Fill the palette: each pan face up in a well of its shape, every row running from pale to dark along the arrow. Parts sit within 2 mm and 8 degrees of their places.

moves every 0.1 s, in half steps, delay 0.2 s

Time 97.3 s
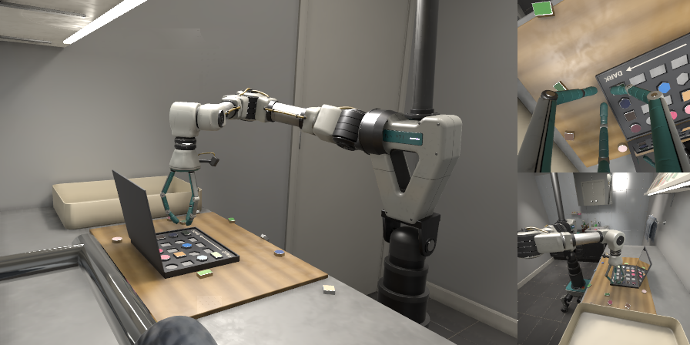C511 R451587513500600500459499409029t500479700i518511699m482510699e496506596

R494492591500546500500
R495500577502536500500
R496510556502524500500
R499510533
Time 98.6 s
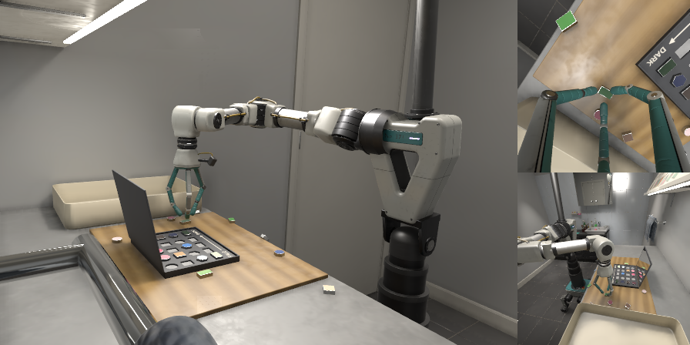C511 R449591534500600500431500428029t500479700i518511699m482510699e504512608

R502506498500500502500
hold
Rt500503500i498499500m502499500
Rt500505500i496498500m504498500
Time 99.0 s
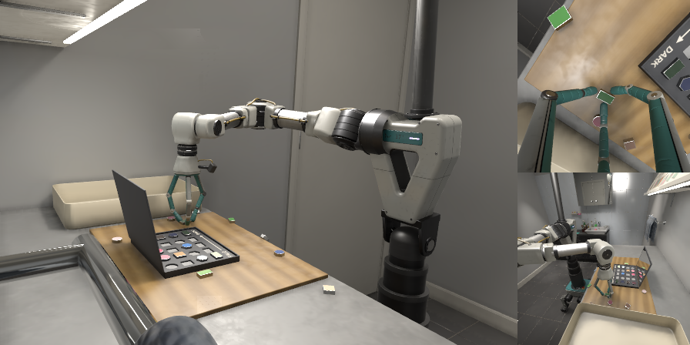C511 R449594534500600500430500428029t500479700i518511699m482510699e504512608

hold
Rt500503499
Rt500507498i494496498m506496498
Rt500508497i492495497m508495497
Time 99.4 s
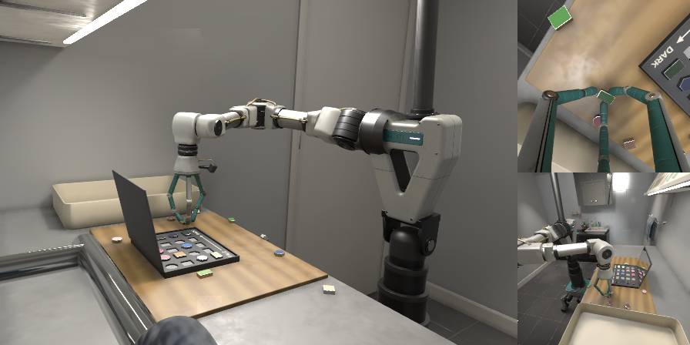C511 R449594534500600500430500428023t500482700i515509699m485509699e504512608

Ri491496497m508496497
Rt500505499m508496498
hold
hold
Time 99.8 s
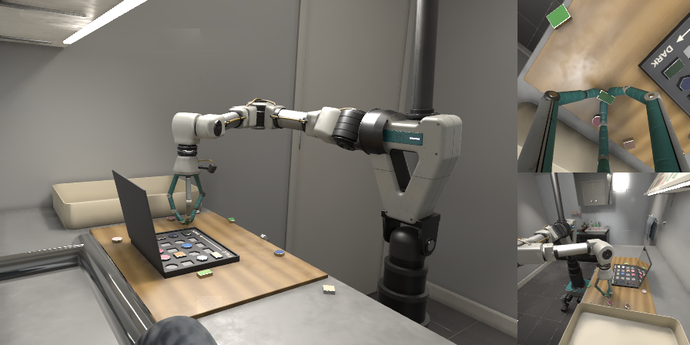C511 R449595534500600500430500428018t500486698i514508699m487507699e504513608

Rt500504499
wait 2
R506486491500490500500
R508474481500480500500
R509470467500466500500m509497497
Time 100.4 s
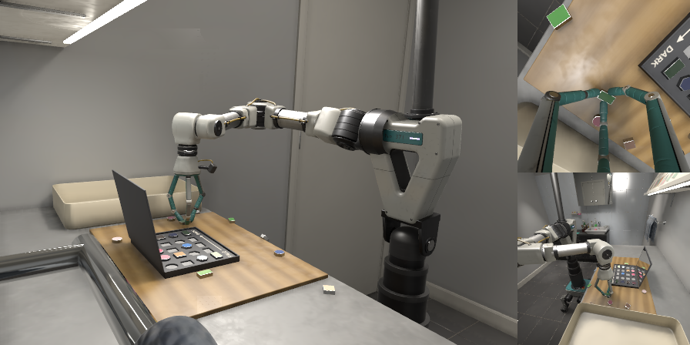C511 R449594534500600500431500428017t500486699i514508699m487507699e504512608

R511474457500458500500
R512480454500454500500
R514484454500452500500e484480472
R514484456500452500500
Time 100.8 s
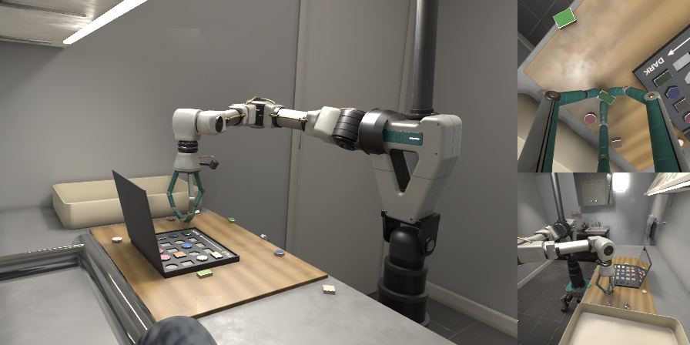C511 R450591529500600500445500417017t500486699i514507699m487508699e501510605

R513484460500452500500
R513486462500452500500
R513486462500450500500i491497498
R513488462500450502500
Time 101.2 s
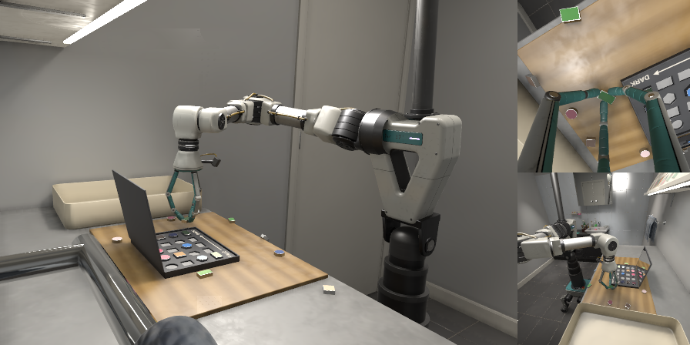C511 R452589522500600500469500405017t500486699i514507699m487508699e499507600

R513490462500452502500
R513494460500452500500
R513496458500452500500
R514498454500452500500e484484470
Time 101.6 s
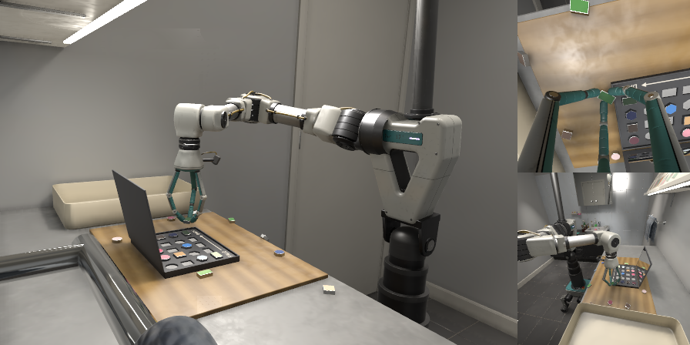C511 R454587516500600500496500400017t500486699i514508699m487508699e496506597

R517498451500452500500e481486465
R518496447500450500500e481488465
R519494443500450502500i490498497e480490461
R520492439500452502500e480488459
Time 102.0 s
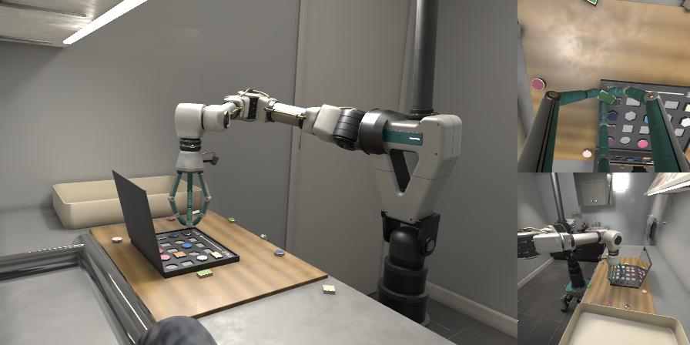C511 R456587508500600500523500403017t500486699i514508699m487508699e493504591

R522494437500454500500e479488454
R518502445500462500500e481492457
R516512456498472500500
R510512474
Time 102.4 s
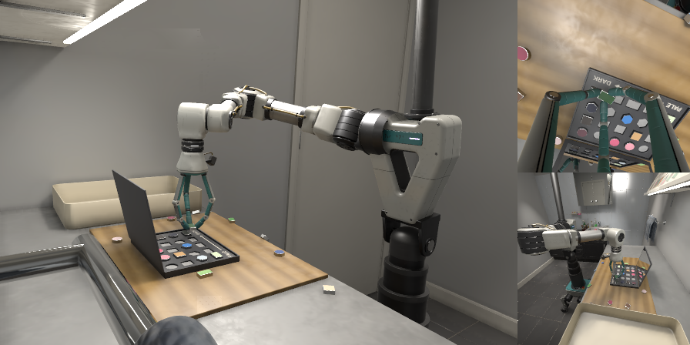C511 R459587499499600500548501412017t500486699i513508699m487508699e490501583

hold
hold
hold
Rt500503499i491496497m510498497
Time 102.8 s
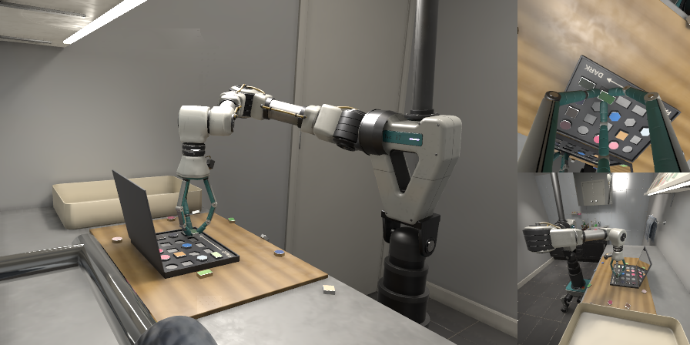C511 R460589494500600500556500417017t500486699i513509699m487508699e489501581

hold
R502504500502498500500
R502512502502496500500
R502518502
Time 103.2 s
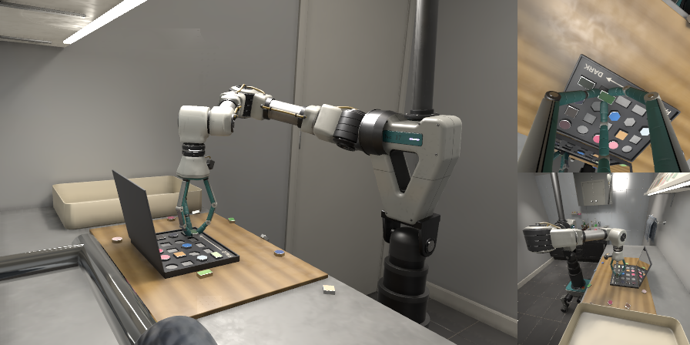C511 R460589494500600499556500417017t500486699i514508699m487508699e489501581

R502516500
R502510500t500501500i495499499m505498499
Rt500501500i500500501m500500501
Rt500499500i501500500m499501500
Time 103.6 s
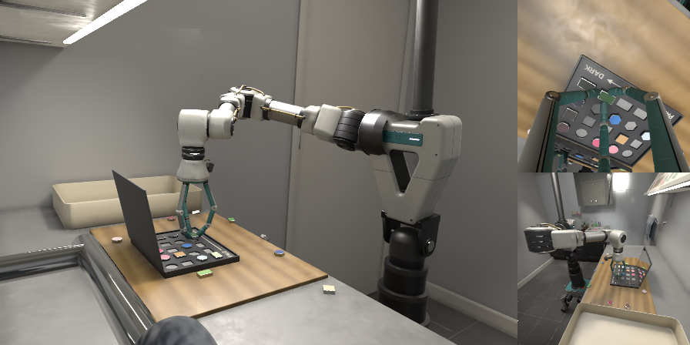C511 R460592495500600500558500418017t500486699i514508699m487508699e488503581

Rt500498500i502501500m499501500
Rt500497500m498501500
Rt500497500i503502500m497502500
Ri503502500
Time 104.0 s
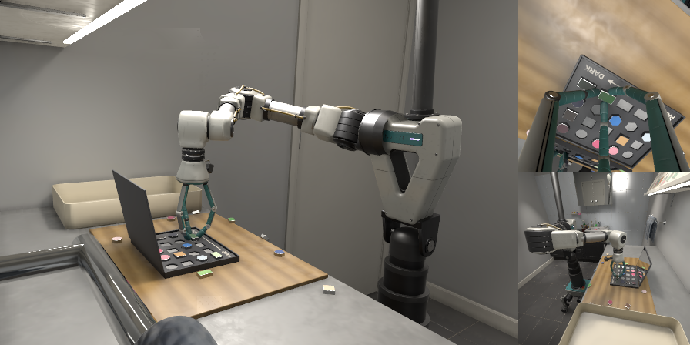C511 R459592495500600500558500418020t500485699i515508699m486509699e488503581

Ri503502500m497502500
Rt500498500m498502500
Ri502502501m498502500
Rt500497500
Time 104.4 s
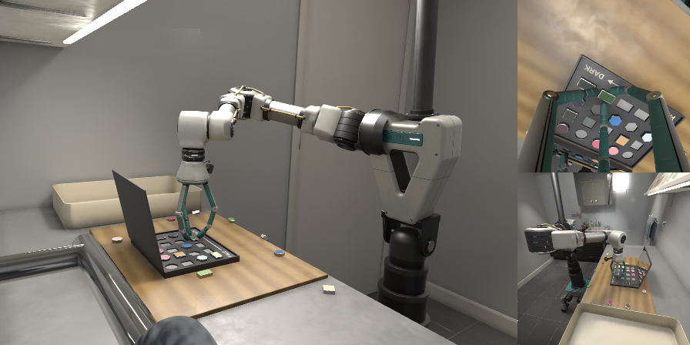C511 R460592495500600500558500418025t500483698i517510699m484510699e488503581

R502496498
R502492498t500497501m500499500
R502486500m501499500
R502484500
Ri499499499
hold
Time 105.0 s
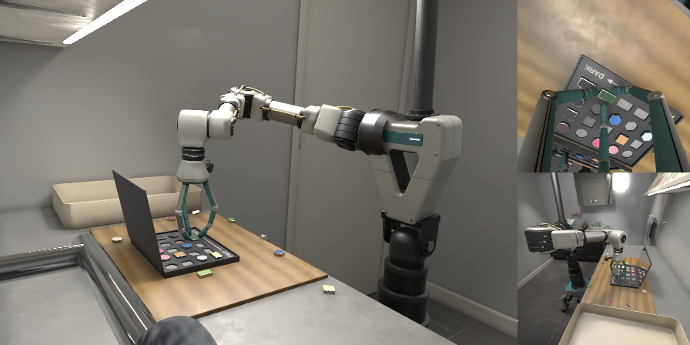C511 R459591495500600500558500418029t500480699i519511700m483511699e488502581

Ri500499500m499500500
Rm499500501
hold
R502496500t500498500i501501500m499500500
R498488510500506500500m499500500
R491478523500514500500
R479480547500526500500
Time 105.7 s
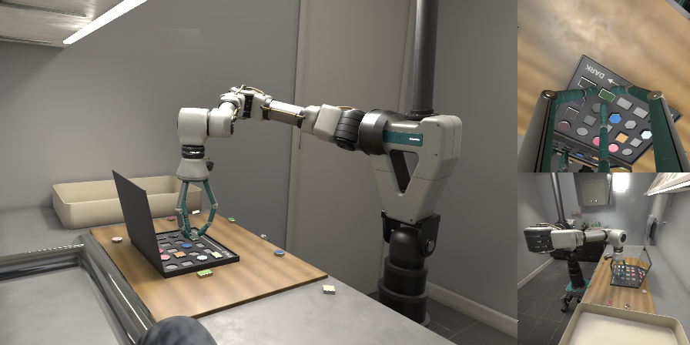C511 R459590495500600500558500418030t500479699i519511699m482511699e489502581

R468488569500536500500
R462492580500542500500e527512555
R459492583500546500500e527510553
R461492582500548500500
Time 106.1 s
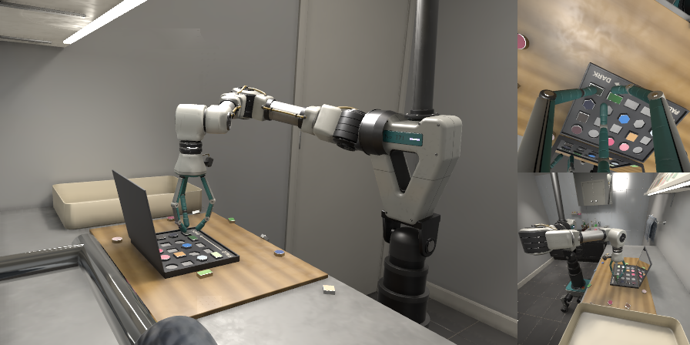C511 R455588502500600500545500411031t500478699i519511699m481511700e492504588

R462492578500548500500
R463494576500548500500
R463494576500548500500
R462494580502548500500
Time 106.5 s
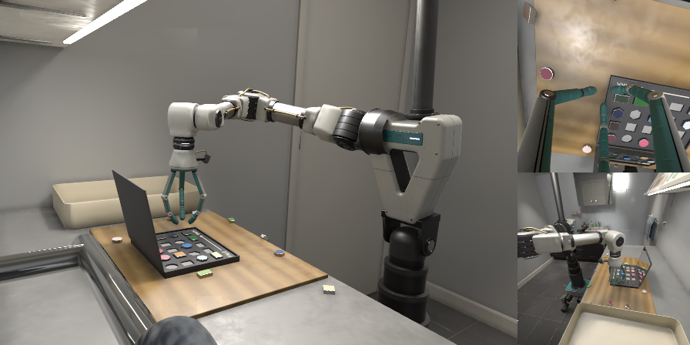C511 R448587515500600500520500402031t500478699i519511699m481511700e496506596

R459494581502548500500
R459492583502546500500
R461490582500540500500
R469498567500530500500
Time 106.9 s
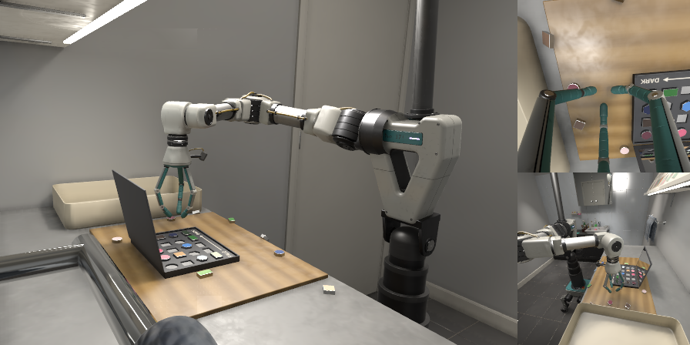C511 R442586528500600500493500400031t500478699i519511699m481511700e499508602

R479508549500520500500e510506510
R490510526e503502503
Re502498500
hold
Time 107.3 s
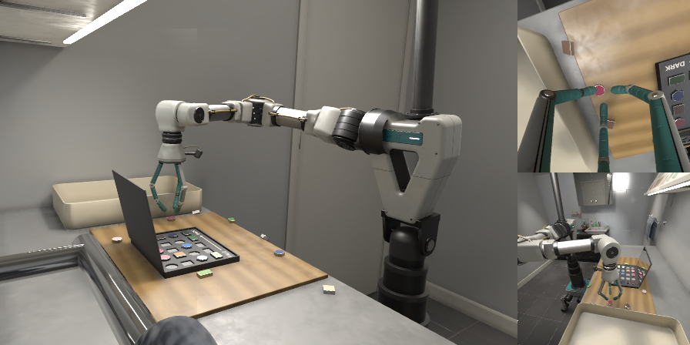C511 R436587539501600499477500403031t500478699i519511699m481511700e501510605

R502498500
hold
hold
R504518499
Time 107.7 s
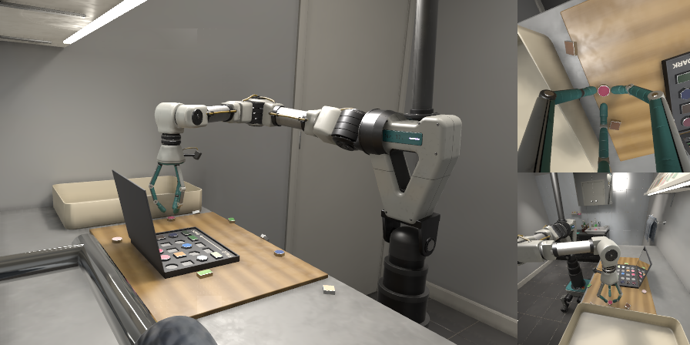C511 R436588540500600500476500403031t500478699i519511699m481511700e502510605

R504536499502500502500
R504542499
R504532499
R502516498
hold
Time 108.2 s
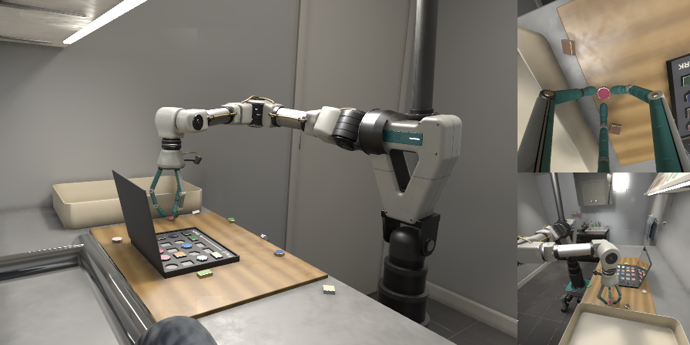C511 R436593540500600500476500403031t500478699i519511699m481511700e501511605

hold
Rt500501500i498499500m502499500
Rt500504500i496498500m504498500
hold
Rt500504501i496498500m505498500
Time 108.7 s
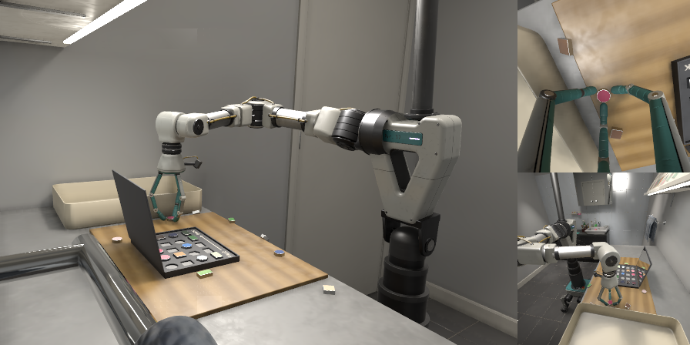C511 R436594539499600500476500403030t500479699i519511699m482510700e501511605

R504500501t500504501i496498500m505497500
Rt500499500i495498500
Rt500503499i497498499m504498499
Rt500507498i492495497m509495497
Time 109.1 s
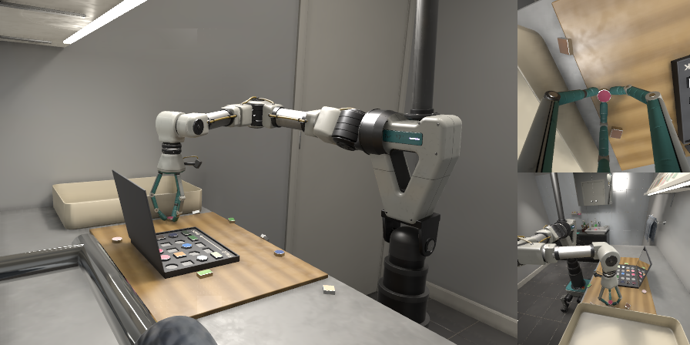C511 R436594539499600500476500403024t500482700i516509700m484509700e501511605

Rt500509497i491495496m510494496
Rt500507498
hold
Ri492494497
